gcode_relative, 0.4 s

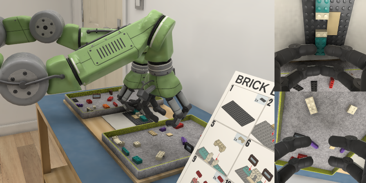R 524 -229 101, 22 11 -97, -42 91 1, 24, tips 18 -20 131, 18 20 130, -18 20 130, -18 -20 131. L 563 54 29, -8 16 -98, -100 -1 8, 10, tips 18 13 130, 18 -13 131, -18 -5 130, -18 7 129. Base. Camera 113 -865 425, 43 85 -31, 89 -45 1

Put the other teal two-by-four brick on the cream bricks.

T1 G91 G1 X0.0 Y0.0 Z0.0 A0.0 B0.0 C0.0 S24.2
T2 G91 G1 X0.1 Y0.1 Z2.6 A0.0 B0.0 C0.0 S11.7
T2 M100 (thumb) -0.1 8.0 4.4
T2 M100 (index) 0.0 -11.2 5.3
T2 M100 (middle) 0.0 -8.2 4.4
T2 M100 (ring) 0.0 7.5 4.1
